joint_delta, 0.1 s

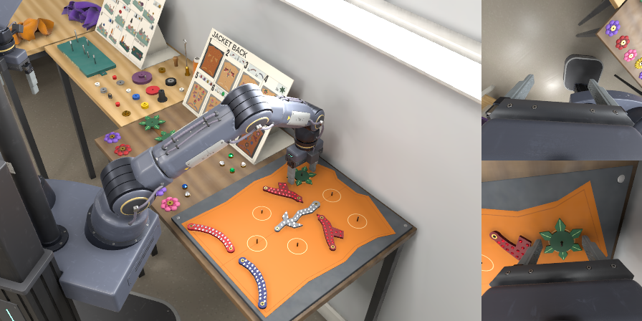R joints 48 44 13 69 -30 57 -80, 459 -560 26, 0 0 -100, 82 -58 0, 80. L joints -22 -4 -24 110 -23 74 5, 340 299 259, 0 0 -100, 0 -100 0, 110. Torso joints 502. Base. Camera -644 -695 1086, 71 21 -68, 29 -96 0

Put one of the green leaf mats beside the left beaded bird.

R499490501503502506499500 B500500500
